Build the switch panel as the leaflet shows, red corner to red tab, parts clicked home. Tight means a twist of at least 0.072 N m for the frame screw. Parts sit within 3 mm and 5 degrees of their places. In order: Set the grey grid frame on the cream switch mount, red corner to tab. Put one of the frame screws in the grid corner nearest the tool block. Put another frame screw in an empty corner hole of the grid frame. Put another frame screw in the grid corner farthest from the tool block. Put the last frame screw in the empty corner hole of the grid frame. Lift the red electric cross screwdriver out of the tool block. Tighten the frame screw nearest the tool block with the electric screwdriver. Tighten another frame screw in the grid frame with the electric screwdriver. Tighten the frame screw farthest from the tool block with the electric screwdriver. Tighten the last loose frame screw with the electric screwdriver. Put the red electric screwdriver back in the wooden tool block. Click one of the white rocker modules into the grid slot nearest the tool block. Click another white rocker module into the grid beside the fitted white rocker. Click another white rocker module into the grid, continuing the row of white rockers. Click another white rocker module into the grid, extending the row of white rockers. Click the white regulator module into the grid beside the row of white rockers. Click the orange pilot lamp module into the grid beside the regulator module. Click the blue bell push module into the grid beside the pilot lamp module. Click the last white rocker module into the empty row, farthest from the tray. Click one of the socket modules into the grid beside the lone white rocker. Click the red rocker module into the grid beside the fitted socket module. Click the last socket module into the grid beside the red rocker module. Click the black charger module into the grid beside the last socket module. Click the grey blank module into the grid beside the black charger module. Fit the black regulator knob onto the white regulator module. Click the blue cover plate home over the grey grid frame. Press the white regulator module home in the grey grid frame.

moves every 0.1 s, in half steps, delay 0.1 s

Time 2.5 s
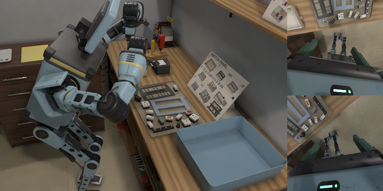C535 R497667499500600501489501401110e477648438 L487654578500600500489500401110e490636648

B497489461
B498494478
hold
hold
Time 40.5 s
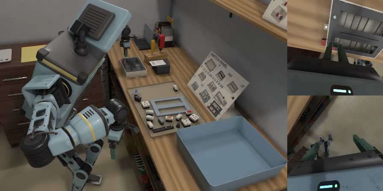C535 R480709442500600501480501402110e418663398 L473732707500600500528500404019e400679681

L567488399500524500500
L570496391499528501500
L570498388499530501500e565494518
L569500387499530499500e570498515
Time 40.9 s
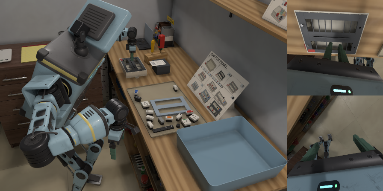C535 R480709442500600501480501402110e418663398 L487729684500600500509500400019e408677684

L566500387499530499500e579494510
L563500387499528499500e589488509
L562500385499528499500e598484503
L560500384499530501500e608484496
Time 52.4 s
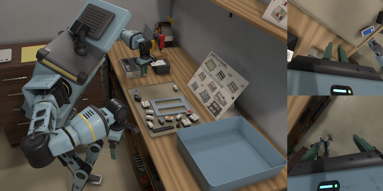C535 R480709442500600501480501402110e418664398 L511729632500600500424500435019e453670682

L567498391500512500500e619476439
L563500389500512500500e609476431
L559498388499512499500e601482420
L556498385499512499500e592486414
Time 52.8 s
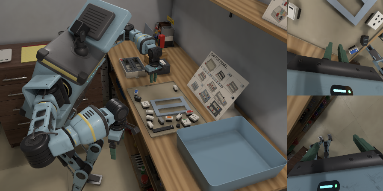C535 R480709442500600501480501402110e418664398 L525729607499600500419500442019e480665668

L552500384499512499500
L547502385500512500500
L546496381499512499500
L542498379499512499500e557496392
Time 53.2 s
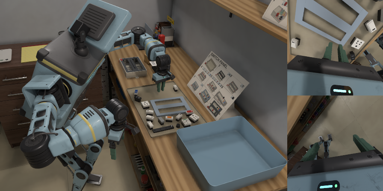C535 R480709442500600501480501402110e418664398 L537728582499600501414500449019e499663647

L536500379500512500500e549500386
L533500379499512499500e539502385
L531502379499512499500e529506383
L528502379499512499500e521510377
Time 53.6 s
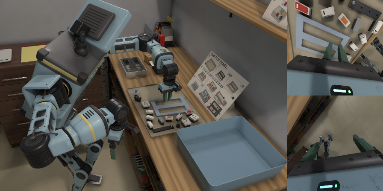C535 R480709442500600501479501402110e418664398 L545728555499600500409500458019e509664622

L522516387500510500500e511518381
L520526403499508499500e503524391
L515544435500506497500e497530425
L509552466
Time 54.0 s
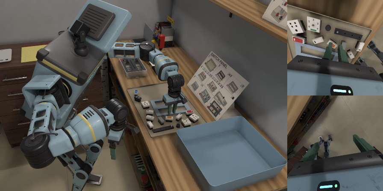C535 R480709442500600501480501402110e418664398 L550731530499600500406499465019e512667595

L504546490
L503530500
L501518501500500500500
hold
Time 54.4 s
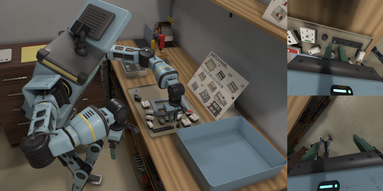C535 R480709442500600501480501402110e418664398 L551740525500600500406500466019e511673589

hold
hold
hold
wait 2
L500514503
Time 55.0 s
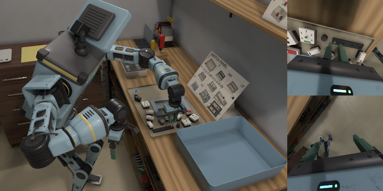C535 R480709442500600501480501402110e418664398 L551741525500600500406500466019e511673589

L500528503
L500534503499500501500
L500528500
L500520500
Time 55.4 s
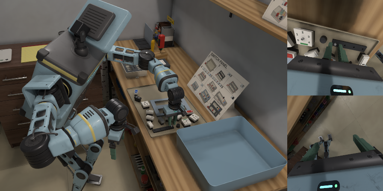C535 R480709442500600501480501402110e418664398 L551747526500600500406500466019e511676589

L499512499
L500506500
hold
hold
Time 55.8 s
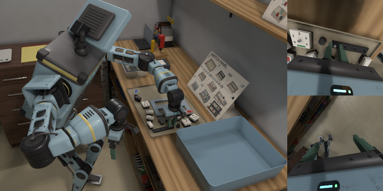C535 R480709442500600501480501402110e418664398 L551749526500600500406500466019e510678589

L500500500500500500481
hold
hold
hold
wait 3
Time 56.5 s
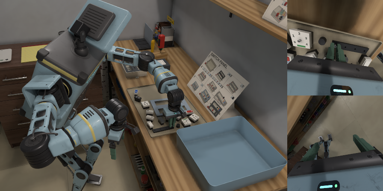C535 R480709442500600501480501402110e418664398 L551749526500600500406500466008e510678589

hold
L500488500
L500474500
L501452499e501468504
L499438501e501458510
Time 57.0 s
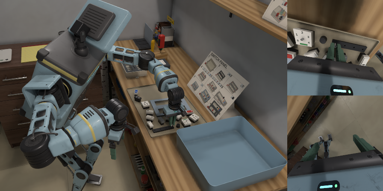C535 R480709442500600501480501402110e418664398 L551745525500600500406500466008e511677589

L491436514500496500500
L482444531500492500500
L466454560500488500500
L453464584500482500500
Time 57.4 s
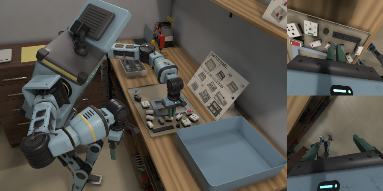C535 R480709442500600501480501402110e418664398 L548732530501600500407500462008e512668595

L444476598500480503500e488472617
L442486601500480503500
L447492590501482501500
L456496573501486501500
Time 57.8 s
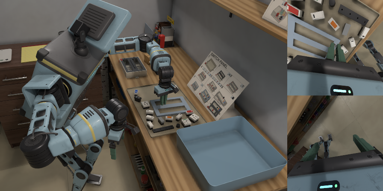C535 R480709442500600501480501402110e418664398 L536727552501600499414500449008e510662620

L471498550501492501500
L482500531
L493500513
L497500503
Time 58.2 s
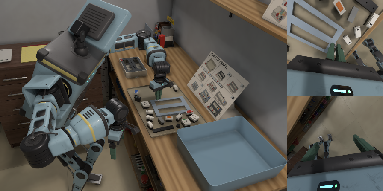C535 R480709442500600501480501402110e418664398 L530727561500600500417500445008e506662633

hold
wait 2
B499502500
B498506500
B497511500
